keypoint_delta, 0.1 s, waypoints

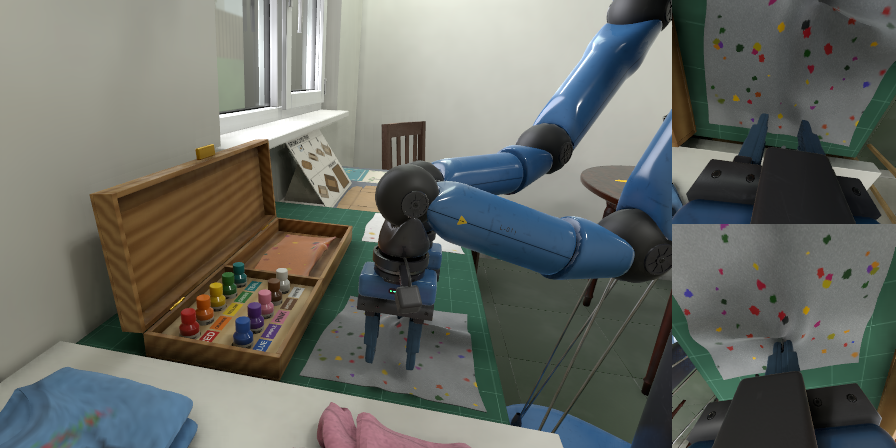R 137 378 652, 0 100 0, -98 0 22, 2. L 91 354 495, 0 100 0, 98 0 -22, 44. Base. Camera 391, 1 33 95, 100 -4 0

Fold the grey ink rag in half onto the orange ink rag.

R501503500494499502503499500 L499500500497500501506501499 B500500500
